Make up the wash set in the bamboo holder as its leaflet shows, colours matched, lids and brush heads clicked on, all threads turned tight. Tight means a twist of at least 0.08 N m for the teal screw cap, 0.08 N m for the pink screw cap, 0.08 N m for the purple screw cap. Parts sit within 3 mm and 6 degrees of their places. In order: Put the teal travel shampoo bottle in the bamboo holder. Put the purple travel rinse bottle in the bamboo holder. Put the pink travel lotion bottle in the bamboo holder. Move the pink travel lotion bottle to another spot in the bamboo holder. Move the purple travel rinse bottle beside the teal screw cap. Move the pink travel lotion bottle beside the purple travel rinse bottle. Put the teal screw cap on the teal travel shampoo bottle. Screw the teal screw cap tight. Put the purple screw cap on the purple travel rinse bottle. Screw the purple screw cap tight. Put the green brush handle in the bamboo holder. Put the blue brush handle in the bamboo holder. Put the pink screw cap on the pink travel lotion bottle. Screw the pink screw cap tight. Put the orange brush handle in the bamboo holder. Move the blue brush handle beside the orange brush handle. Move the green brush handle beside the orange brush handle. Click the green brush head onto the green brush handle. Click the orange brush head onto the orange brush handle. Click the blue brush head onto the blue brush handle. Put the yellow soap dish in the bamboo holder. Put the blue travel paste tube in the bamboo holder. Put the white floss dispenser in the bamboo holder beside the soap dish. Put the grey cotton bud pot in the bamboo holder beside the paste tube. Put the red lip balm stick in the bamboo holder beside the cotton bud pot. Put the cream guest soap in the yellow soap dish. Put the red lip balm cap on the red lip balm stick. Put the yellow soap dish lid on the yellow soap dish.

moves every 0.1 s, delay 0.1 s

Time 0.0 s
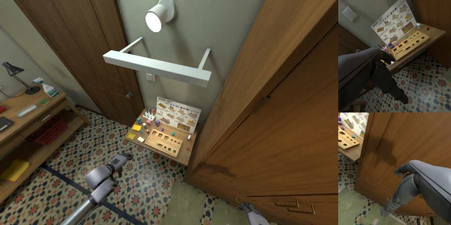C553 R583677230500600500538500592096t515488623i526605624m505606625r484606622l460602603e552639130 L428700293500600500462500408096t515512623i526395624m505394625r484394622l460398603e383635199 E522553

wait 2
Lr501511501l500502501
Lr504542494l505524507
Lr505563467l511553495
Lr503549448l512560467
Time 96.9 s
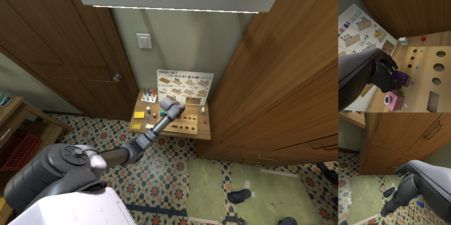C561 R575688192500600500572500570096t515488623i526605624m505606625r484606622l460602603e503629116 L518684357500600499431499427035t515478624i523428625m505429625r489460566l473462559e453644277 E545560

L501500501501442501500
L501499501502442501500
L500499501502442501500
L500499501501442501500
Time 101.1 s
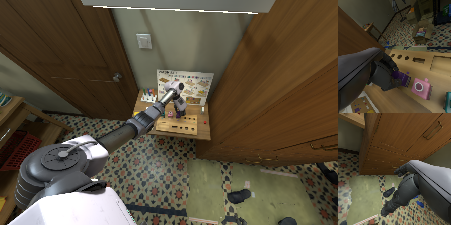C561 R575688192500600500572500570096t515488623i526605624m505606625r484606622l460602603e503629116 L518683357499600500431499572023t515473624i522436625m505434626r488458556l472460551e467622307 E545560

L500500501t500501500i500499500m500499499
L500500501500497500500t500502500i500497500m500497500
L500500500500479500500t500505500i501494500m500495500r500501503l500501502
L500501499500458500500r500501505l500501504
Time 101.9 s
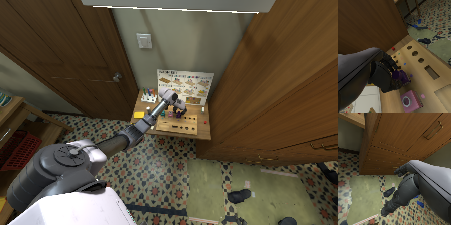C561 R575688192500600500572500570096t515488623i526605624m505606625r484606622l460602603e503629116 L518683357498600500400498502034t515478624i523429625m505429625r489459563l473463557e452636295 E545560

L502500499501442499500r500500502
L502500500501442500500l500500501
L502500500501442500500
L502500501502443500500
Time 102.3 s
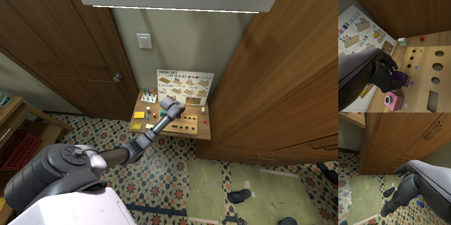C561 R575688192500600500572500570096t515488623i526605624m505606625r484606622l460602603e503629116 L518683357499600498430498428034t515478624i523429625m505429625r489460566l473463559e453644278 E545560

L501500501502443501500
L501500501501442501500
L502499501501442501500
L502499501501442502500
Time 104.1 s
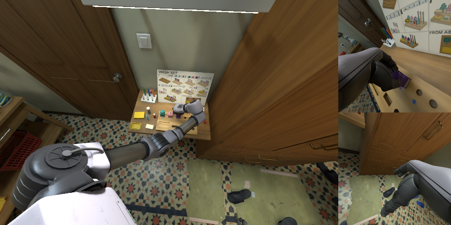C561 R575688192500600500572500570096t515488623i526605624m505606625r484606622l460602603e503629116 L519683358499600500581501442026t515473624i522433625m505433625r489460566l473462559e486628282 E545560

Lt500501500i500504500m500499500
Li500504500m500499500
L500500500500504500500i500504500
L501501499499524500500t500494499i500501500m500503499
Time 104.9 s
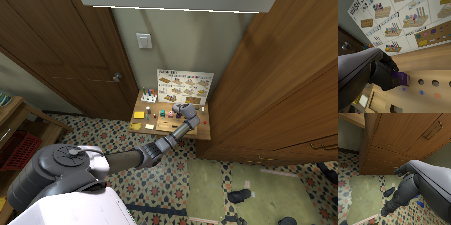C561 R575688192500600500572500570096t515488623i526605624m505606625r484606622l460602603e503629116 L519683357499600499532500405020t516471624i522437625m505434625r489460563l473462558e477637273 E545560

L499501499500559499500t500487497m500508497l500500498
L498501499500558499500t500485496i500506498m500509497r500500497l500500498
L498500499500558499500t500483495i499507498m500509497r500499497l500500498
L499500500500560499500l500499498
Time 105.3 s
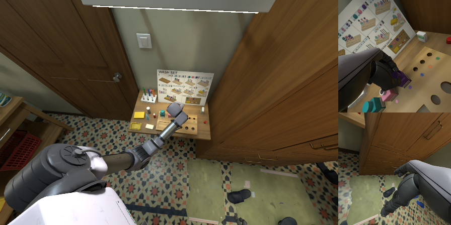C561 R575688192500600500572500570096t515488623i526605624m505606625r484606622l460602603e503629116 L519683357498600500453499412019t516470624i522438624m505435625r489460560l473462555e461644270 E545560

L499501500499560499500r500499497l500499498
L498501500499559499500l500499498
L498501500498560499500
L498501501498559499500t500484495r500499499l500499499
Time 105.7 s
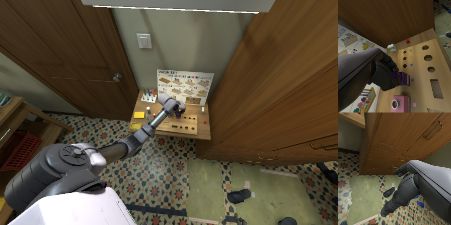C561 R575688192500600500572500570096t515488623i526605624m505606625r484606622l460602603e503629116 L518684356498600501403499477019t516470624i522438624m505434625r488458557l473461552e450642284 E545560

L498501501498558499500
L498501501499558500500
L499501501499555500500t500487497i500505499m500508498l500499499
L500500500498536500500t500495499i500502500m500503499l500500499
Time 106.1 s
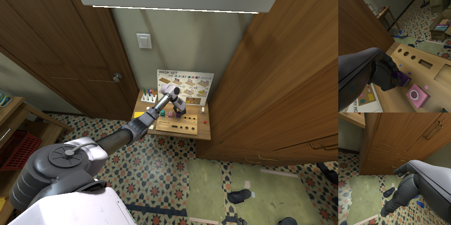C561 R575688192500600500572500570096t515488623i526605624m505606625r484606622l460602603e503629116 L518684357499600501416498555019t516470624i522438624m505434625r488457556l472460552e458630302 E545560

Lt500501500i500499500m500499500l500501500
Ll500501501
Lm500499500
L500500500500500500500t500501500i500499500m500499500
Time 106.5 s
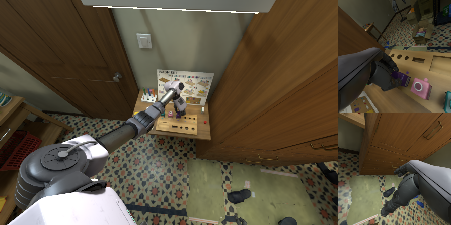C561 R575688192500600500572500570096t515488623i526605624m505606625r484606622l460602603e503629116 L518684357499600500430499572023t516472624i522437625m505433625r488457556l473461551e467621308 E545560

L500500500500498500500t500502500i500497500m500497500
L500501499500481500500t500504500i500495500m500496500
L501501499501460500500m500497500r500500501
L499501498500447500500i500497500r500501503l500501502
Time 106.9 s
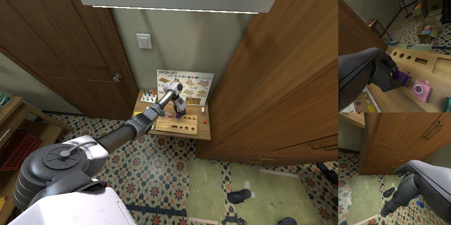C561 R575688192500600500572500570096t515488623i526605624m505606625r484606622l460602603e503629116 L518684357499600500419499559029t516475624i522433625m505429625r488457556l473461552e464624306 E545560

L500500498500444499500t499501500i500498500r500501505l500501504
L502500499501444499500t499501500i500498500r500501505l500501505
L502500499501442499500r500501505l500501505
L502500499501441500500t500501500r500501505
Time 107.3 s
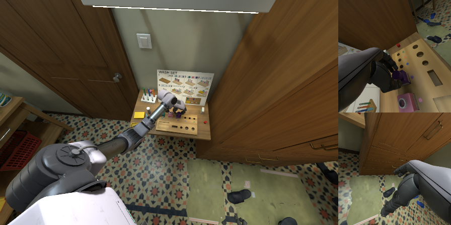C561 R575688192500600500572500570096t515488623i526605624m505606625r484606622l460602603e503629116 L518684357499600500401499484032t515477624i523430625m505429625r488459561l473462556e450639292 E545560

L502500500501443500500i500499500l500500502
L502500501502443500500
L502500500502443500500
L501500500501443501500
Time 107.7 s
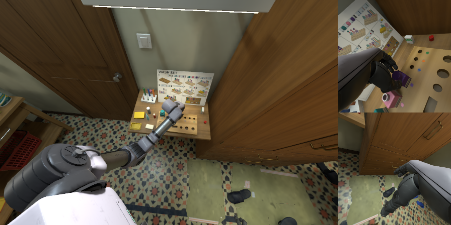C561 R575688192500600500572500570096t515488623i526605624m505606625r484606622l460602603e503629116 L518684357500600499444499417033t515477624i523429625m505429625r489460565l473462559e455645275 E545560

L502499501501442501500
L502499502501442501500
L501500501501442502500
L500500501501441502500
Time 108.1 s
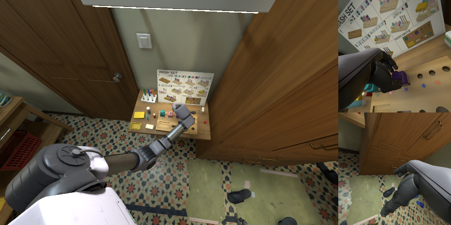C561 R575688192500600500572500570096t515488623i526605624m505606625r484606622l460602603e503629116 L519684357501600499522499402034t515477624i523429625m505429625r489460565l473462559e470641270 E545560

L500499501501444502500
L500498501501458501500
L500498501501476501500
L499499500500490501500
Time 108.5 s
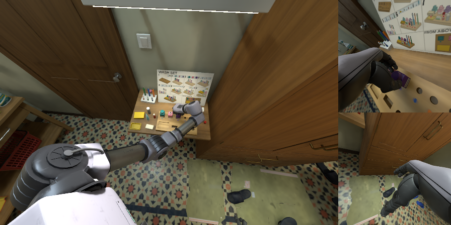C561 R575688192500600500572500570096t515488623i526605624m505606625r484606622l460602603e503629116 L519684358500600501578500438034t515477624i523429625m505429625r489460565l473462559e484630279 E545560

L499500499
hold
L500500500
hold
hold
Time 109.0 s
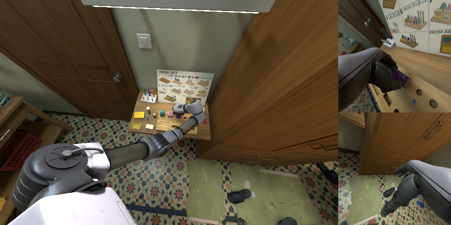C561 R575688192500600500572500570096t515488623i526605624m505606625r484606622l460602603e503629116 L519683358499600500581501442034t515477624i523429625m505429625r489460565l473462559e486628281 E545560

L500500500t500498500m500503500
L500501500t500496500i500503500m500505500
Lm500505500
Lt500497500m500505500
Lt500497500i500503500m500505500
Lt500502501i500503501m500501500
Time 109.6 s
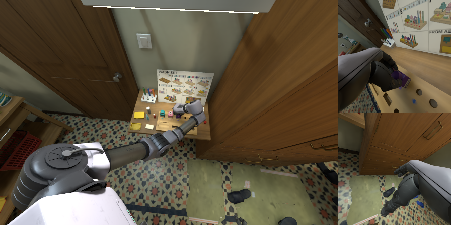C561 R575688192500600500572500570096t515488623i526605624m505606625r484606622l460602603e503629116 L519684358499600500581501442026t515474624i522432625m505434625r489460565l473462559e486628282 E545560

Lt500502500m500499499
L500500499500504500500i500504500
L501501499499522500500i499506500
L501501499499542500500
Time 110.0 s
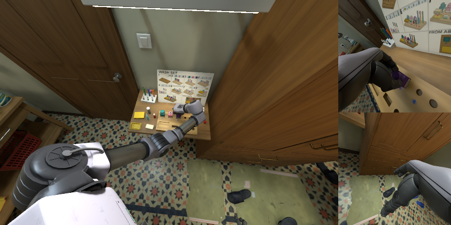C561 R575688192500600500572500570096t515488623i526605624m505606625r484606622l460602603e503629116 L519684358499600500580501440026t515475624i522435625m505434625r489460565l473462559e485629281 E545560

L499502498500552500500i500505500m500499501
L498501498500554500500i499506499
L499500499500555500500i500502499
L499500499500556499500t500486497i500506498m500506498r500500499l500500499
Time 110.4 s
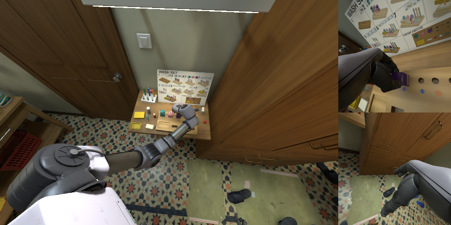C561 R575688192500600500572500570096t515488623i526605624m505606625r484606622l460602603e503629116 L519684357499600499527500404025t516476624i522440626m505433626r489460565l473462559e474639271 E545560

L499500499500555499500t502473492i499511496m500512495r500500497l500500498
L499500499500556499500t503467487i499515493m500515493l500500497
L498500500500556499500t502471489i499515494r500500497
L498499500499556499500t502472489i499516494m500516493r500500497l500500498
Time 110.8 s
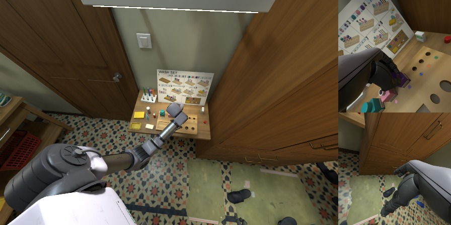C561 R575688192500600500572500570096t515488623i526605624m505606625r484606622l460602603e503629116 L519684356499600500451499413015t516469623i521444624m505436625r489460563l473462557e459645271 E545560

L498499500499555500500t501473489l500500498
L498499501499554499500i499514494m500516493r500500497l500500498
L498499501499545499500l500499498
L498499502499534499500t501472488i499512495r500499497l500499498
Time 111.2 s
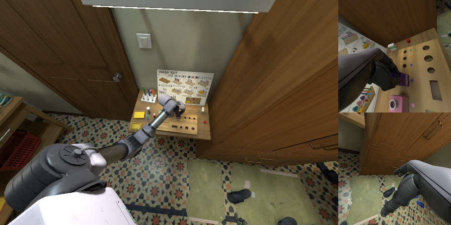C561 R575688192500600500572500570096t515488623i526605624m505606625r484606622l460602603e503629116 L518684356498600501404499472012t516469623i521447624m505436624r489460560l473462555e450642286 E545560

L499499502499530499500
L500499502499528500500i499511495r500499498l500499498
L500499502499528500500
L500499502500528500500
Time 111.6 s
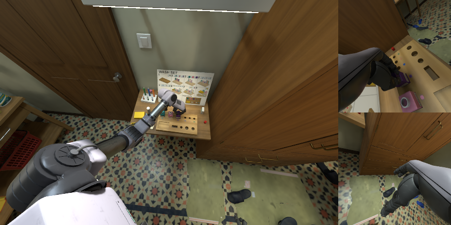C561 R575688192500600500572500570096t515488623i526605624m505606625r484606622l460602603e503629116 L518684356499600500401499517012t516469623i521447624m505437624r488458557l473461552e452636296 E545560

L500499502500527500500r500499499l500499499
L501499502499527500500
L501499502499528500500
L501499502500527500500
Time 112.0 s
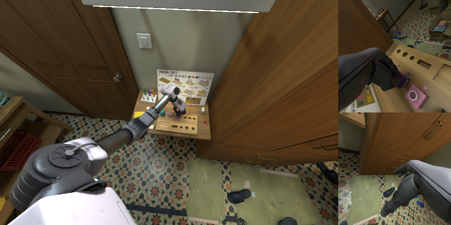C561 R575688192500600500572500570096t515488623i526605624m505606625r484606622l460602603e503629116 L518684356499600500415500553012t516468623i521447624m505437624r488457556l472460551e459629303 E545560

L501499502500517500500
hold
L501499501
hold
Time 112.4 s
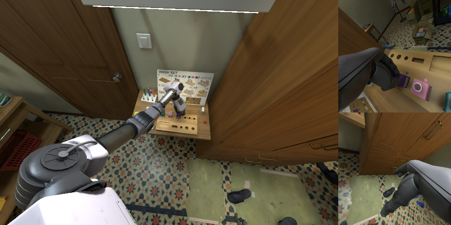C561 R575688192500600500572500570096t515488623i526605624m505606625r484606622l460602603e503629116 L517684356500600500431500572012t516468623i521446624m505436624r488457555l472460551e467622308 E545560

Lt499479493i499508497m500512495
Lt500493498i500503499m500504499
Lt500501500i500499500m500499500
hold
hold
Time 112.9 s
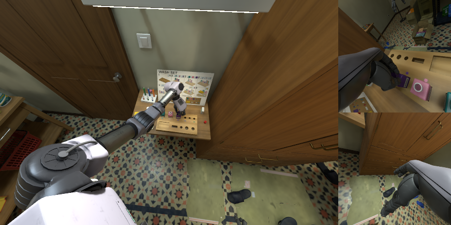C561 R575688192500600500572500570096t515488623i526605624m505606625r484606622l460602603e503629116 L518684357500600500431500572016t516470624i521444625m505435625r488457555l472460551e467622308 E545560

Lt500500499i500500499m500500499
L500500501500496500500t500502500i500498500m500498500
L501500501501478501500t499507500i501491500m500493500r500501503l500501502
L501499500501459501500t499509501i502484500m500490500r500501505l500501504
L500500498500448500500t499505501i502483500m500493500r500501505l500501504
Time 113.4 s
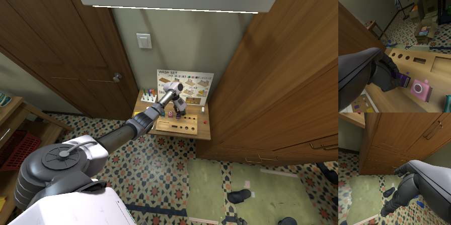C561 R575688192500600500572500570096t515488623i526605624m505606625r484606622l460602603e503629116 L518684357499600500423499563022t516473623i522441625m505431625r488458556l472460551e464625306 E545560

L501500498500446499500m500498500r500501506l500501505
L501500499501461498500i500499501m500502501r500501505l500501504
L501500499501479499500i500503501m500503501r500501504l500501504
L500500501500491499500m500503500
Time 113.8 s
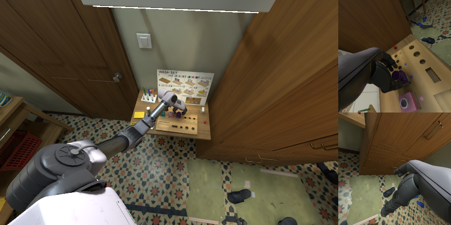C561 R575688192500600500572500570096t515488623i526605624m505606625r484606622l460602603e503629116 L518684356499600500400499501038t516478624i523425625m505425625r489459564l473462557e450638293 E545560

Li500502500r500500501
L499500500500500500500r500500501
hold
hold
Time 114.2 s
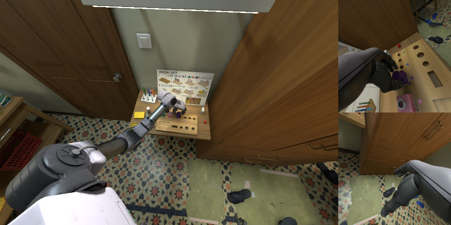C561 R575688192500600500572500570096t515488623i526605624m505606625r484606622l460602603e503629116 L518684356499600500400499493035t515478624i523428625m505428625r489460566l473462559e449639291 E545560

hold
L501501500t500499500i500501500m500501500
L501502499t500495500i500505500m500505500
hold
Lt499495500i500505500m500505500
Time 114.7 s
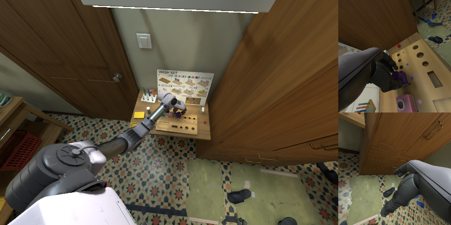C561 R575688192500600500572500570096t515488623i526605624m505606625r484606622l460602603e503629116 L518684356499600500400499493029t516475624i522431625m505431625r489460566l473462559e449639291 E545560

Lt499496500i500505500m500505500
Lt500496500i500505500m500505500
Lt500501500i500505500m500499500
L500500500500502500500t501493498i500503499m500503498
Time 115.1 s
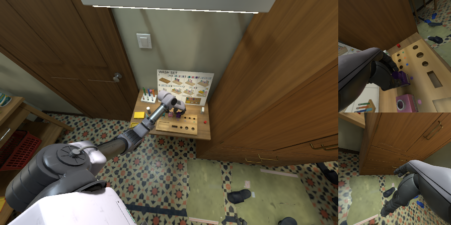C561 R575688192500600500572500570096t515488623i526605624m505606625r484606622l460602603e503629116 L518684356500600500400500493023t515473625i522436626m505435626r489460566l473462559e449639291 E545560

L499500500500512500500t502480494i499508497m500509496r500500498l500500498
L499500501500523500500t502473491i499510496m500512495r500500497
L499500501500530500500t502476492i499511496r500500497l500500497
L500500501500531500500t501476491i499512496m500513495r500500497
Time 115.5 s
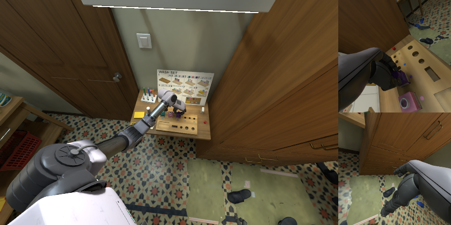C561 R575688192500600500572500570096t515488623i526605624m505606625r484606622l460602603e503629116 L518684356499600500401499515019t516470624i522437625m505435625r489460564l473462558e451637294 E545560

L500499500500531500500t501473489i499514495m500514494r500500497l500500498
L500499500499530500500t501470488i499515495m500516494r500500497l500500498
L500499500499523500500t500469487i499516494m500516493r500500497l500500498
L500500500500494500500r500499497l500499498
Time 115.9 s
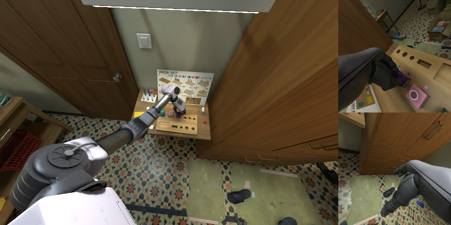C561 R575688192500600500572500570096t515488623i526605624m505606625r484606622l460602603e503629116 L518684356500600500416500554018t517470624i522437625m505436625r489460560l473462555e459629302 E545560

Lr500499497l500499498
hold
Lr500499498l500499498
hold
